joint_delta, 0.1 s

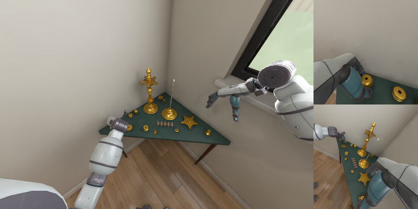R joints 39 57 -18 121 76 -90 1, 527 -293 352, -23 -6 -97, 71 67 -21, 119, tips 21 -14 152, 30 130 154, 6 130 154. L joints 8 13 -4 104 -25 -74 101, 608 369 25, 48 -7 -88, -14 -99 0, 23, tips 21 -28 153, 23 -87 154, 9 -54 84. Torso joints 547. Base. Head 6 48. Camera 136 8 804, 66 7 -74, 10 -100 0

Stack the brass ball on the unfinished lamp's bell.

R499500500500500500500500t500500500i500500500m500500500 L500501500504502498496485t502476494i503523494m500500497 B500500500 E500500
